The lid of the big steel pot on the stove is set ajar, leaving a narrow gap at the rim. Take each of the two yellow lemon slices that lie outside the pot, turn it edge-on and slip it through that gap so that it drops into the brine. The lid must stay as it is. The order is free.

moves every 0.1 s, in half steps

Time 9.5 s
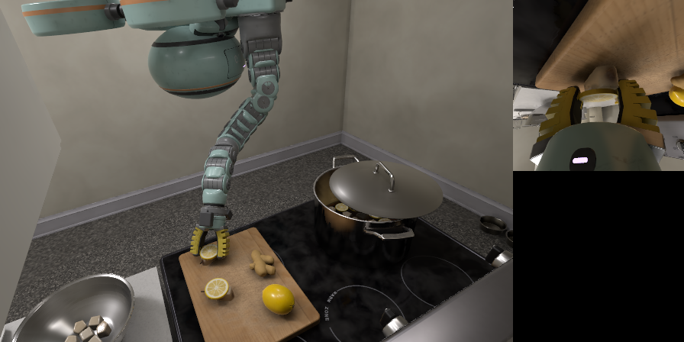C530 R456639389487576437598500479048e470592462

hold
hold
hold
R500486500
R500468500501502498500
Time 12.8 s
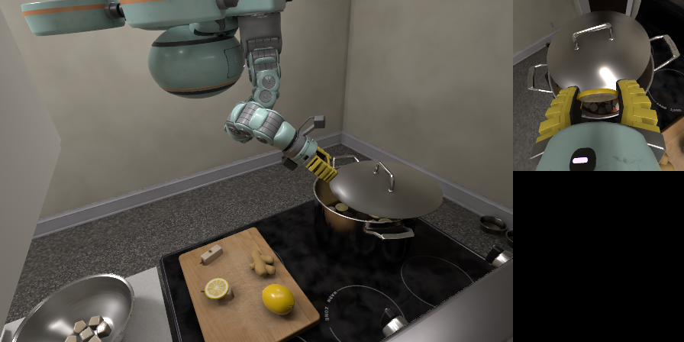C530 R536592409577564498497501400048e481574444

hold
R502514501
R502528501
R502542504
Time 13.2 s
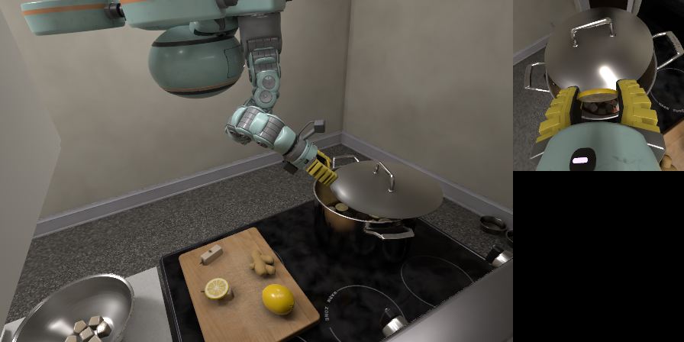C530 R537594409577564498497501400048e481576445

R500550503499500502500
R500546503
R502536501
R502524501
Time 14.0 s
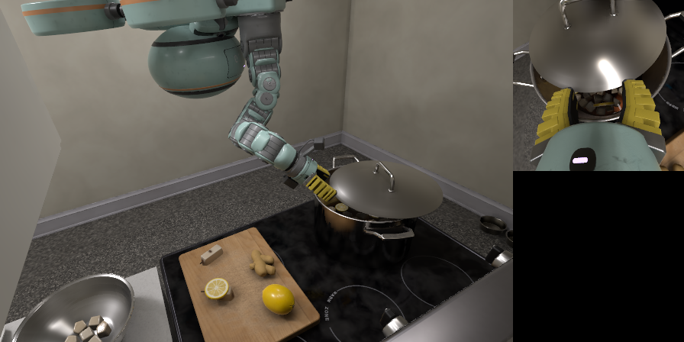C530 R537606410577564498497500400064e482582448

hold
hold
hold
hold
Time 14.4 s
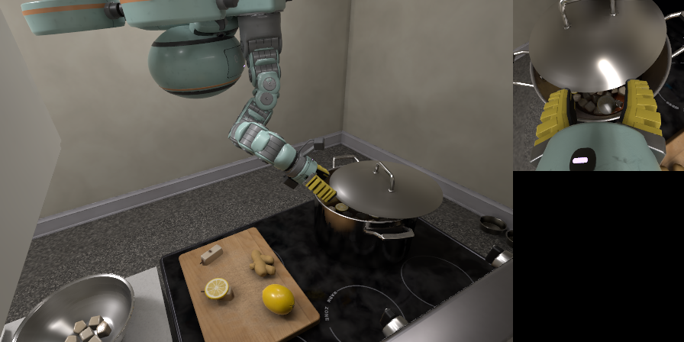C530 R537606410577564498497500400066e482582448

hold
hold
hold
hold
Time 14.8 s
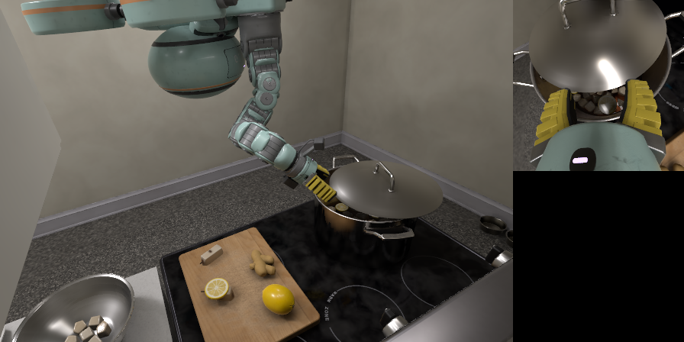C530 R537606410577564498497500400066e482582448

hold
hold
hold
hold
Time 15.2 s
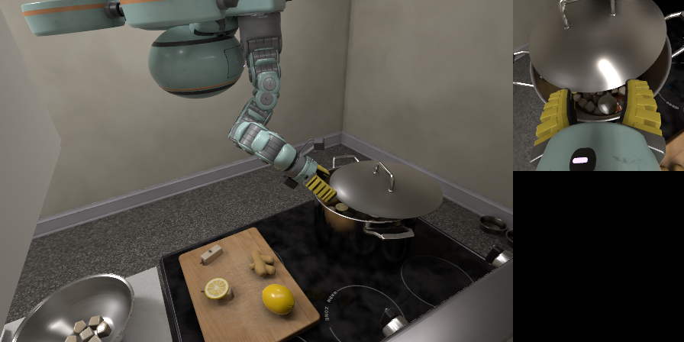C530 R537606410577564498497500400066e482582448

hold
hold
hold
hold
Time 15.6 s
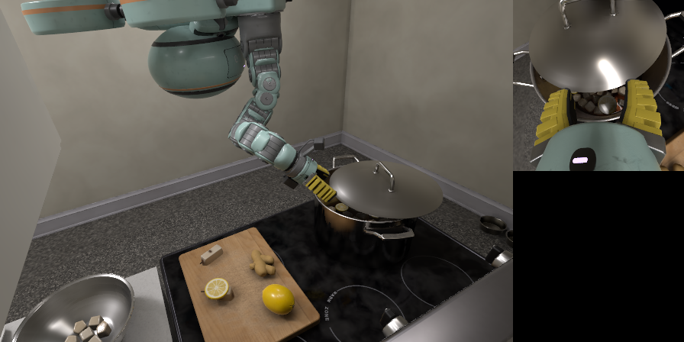C530 R537606410577564498497500400066e482582448

hold
hold
hold
hold
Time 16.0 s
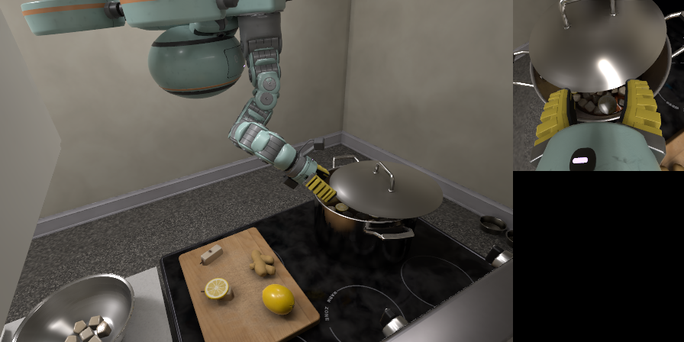C530 R537606410577564498497500400066e482582448

hold
hold
hold
hold
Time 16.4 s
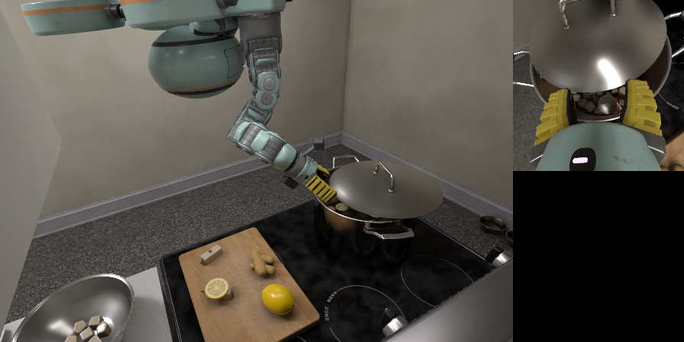C530 R537606410577564498497500400066e482582448

hold
hold
hold
hold
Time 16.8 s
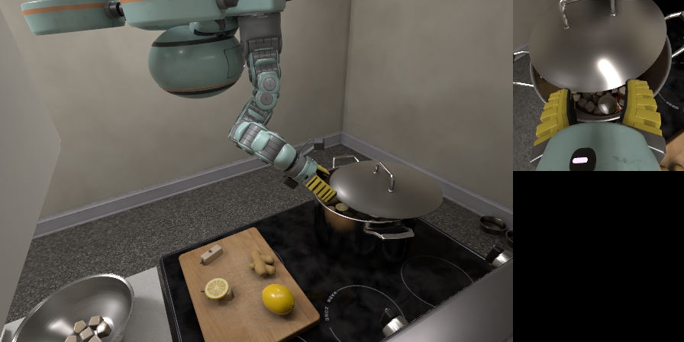C530 R537606410577564498497500400066e482582448

hold
hold
hold
hold
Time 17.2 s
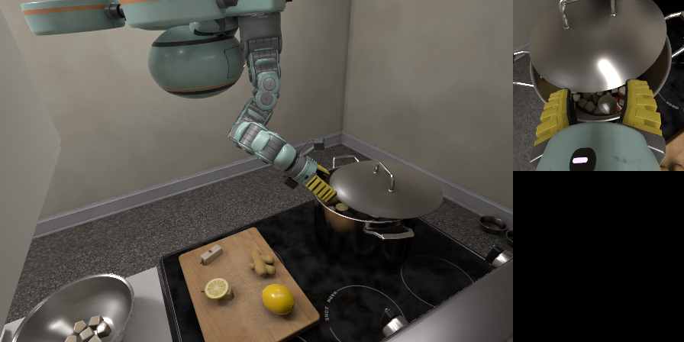C530 R537606410577564498497500400066e482582448

hold
hold
hold
hold
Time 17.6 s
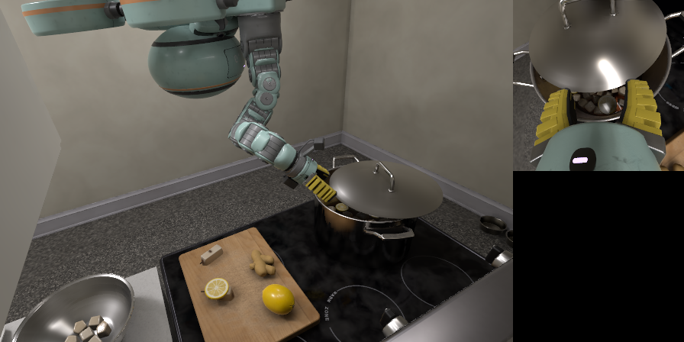C530 R537606410577564498497500400066e482582448

hold
R500484500500500500508
R498468499499500502500
R492462491491498511500
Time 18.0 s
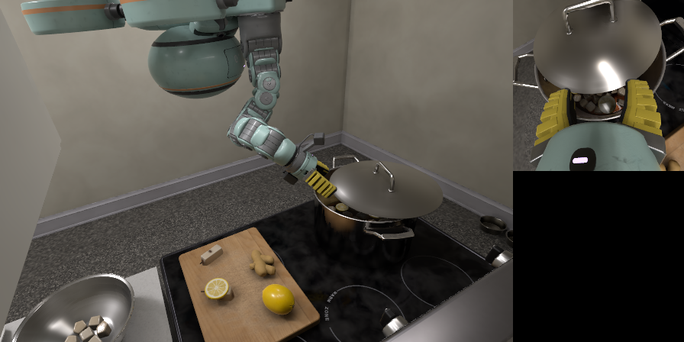C530 R537602409576565497497499400066e482580447

R482464480482494522500
R462470458473492533500
R441478439467494537500
R426488429466494539500
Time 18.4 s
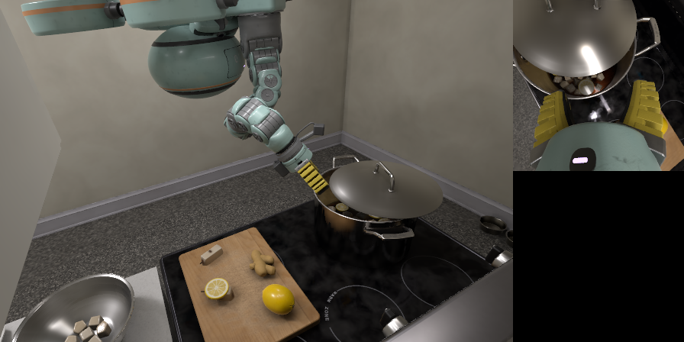C530 R527596400559579485505478403074e481571443

R420496427469490542500
R418506430471488546500
R417510437474486548500
R416514445480484550500
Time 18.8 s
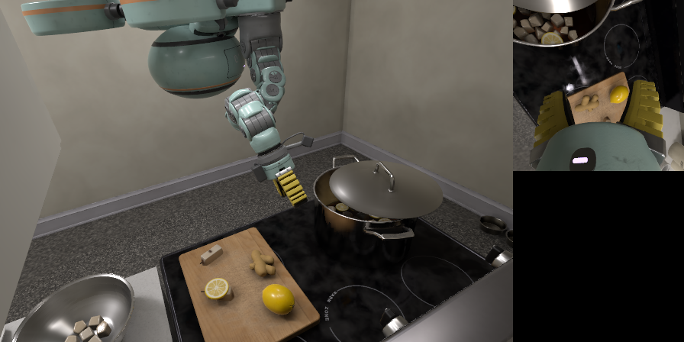C530 R510597385533590472524463410074e483564438

R417514450484484551500
R419512454487484551500
R417510456490484554500
R419504457491482555500
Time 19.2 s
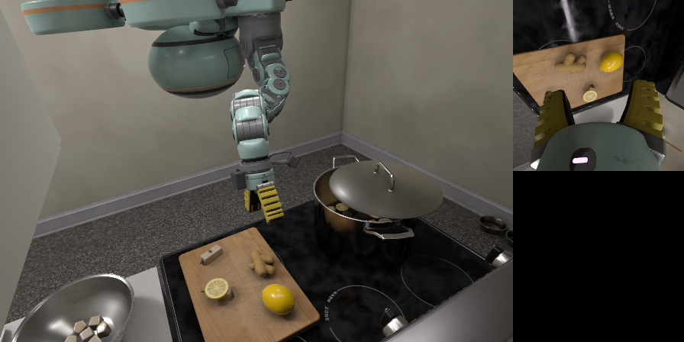C530 R492599375503594466547469417074e490560433

R416500460494482555500
R415498462497482554500
R419492463495482553500
R428492467495484547500
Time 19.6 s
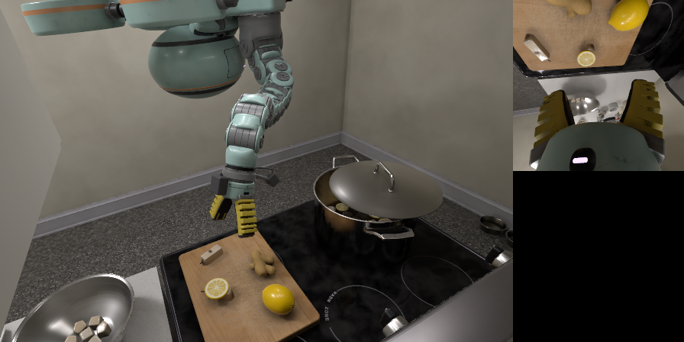C530 R475598367473588461566488426074e497558427

R440492472496488540500
R455496479498490532500
R469498485497492523500
R484500492497496513500
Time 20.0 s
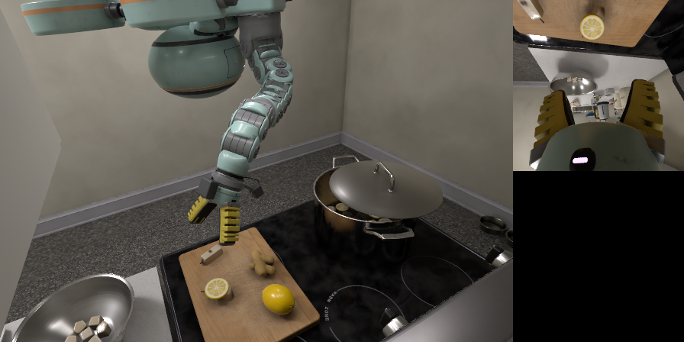C530 R466597363459581458572500430074e498557425

hold
hold
hold
R500502500
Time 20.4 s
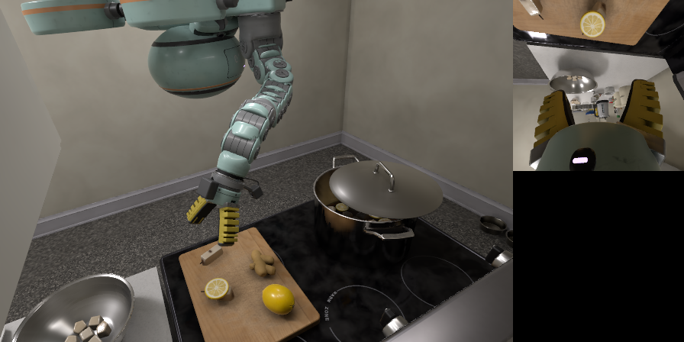C530 R466597362458580457572500430074e499558425

R500510500e499512502
R500522500e499526502
R500538500e500540500
R500550500e500548500
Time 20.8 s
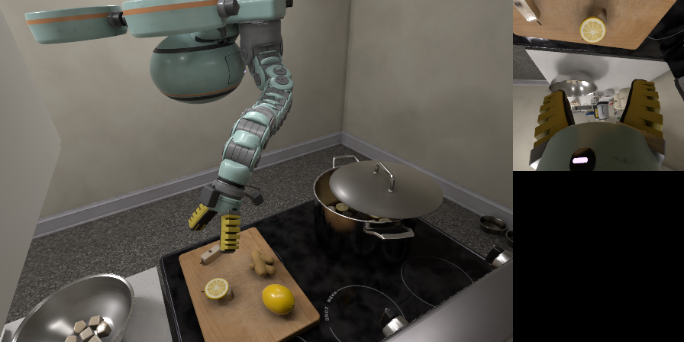C530 R466603362458580457572500430074e498563425

R499558502e502552501
R499556502e500552503
R501552498e500550500
R501546498e500546500
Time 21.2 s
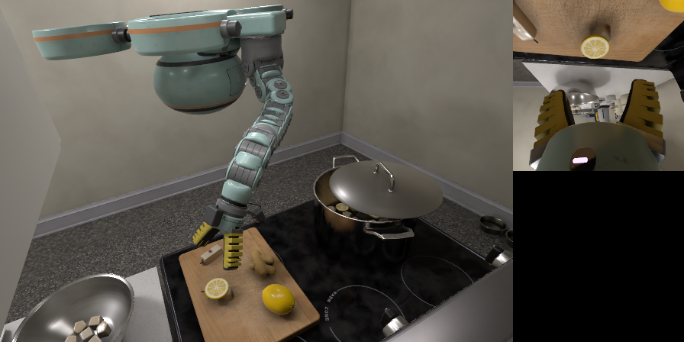C530 R466615363458580457572500430074e498574425

R500540500e500542500
R500536500e500540500
R501528498e500538500
R500514500e500520500
